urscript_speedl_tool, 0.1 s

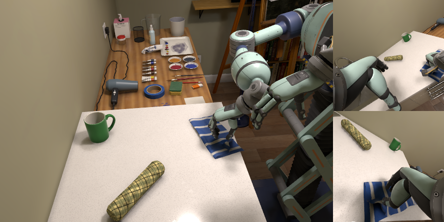R 166 673 743, -1 100 0, -95 -1 31, 25, tips 15 27 124, 21 67 125, 4 67 125, -12 66 122. L 254 434 538, 0 100 0, 100 0 5, 96, tips 15 12 123, 21 -106 124, 4 -106 125, -13 -107 122. Camera 717, -3 60 80, 100 5 0

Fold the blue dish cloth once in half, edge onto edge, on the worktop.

speedl(in_tool([-0.007, 0.109, 0.011, 0.00, 0.00, 0.00]), a=5) # right
rq_move(190) # right
set_thumb([0.000, 0.000, 0.000]) # right
set_index([0.000, 0.000, 0.000]) # right
set_middle([0.000, 0.000, 0.000]) # right
set_ring([0.000, 0.000, 0.000]) # right
speedl(in_tool([0.000, 0.000, 0.000, 0.00, 0.00, 0.00]), a=5) # left
rq_move(0) # left
set_thumb([0.000, 0.000, 0.000]) # left
set_index([0.000, 0.000, 0.000]) # left
set_middle([0.000, 0.000, 0.000]) # left
set_ring([0.000, 0.000, 0.000]) # left
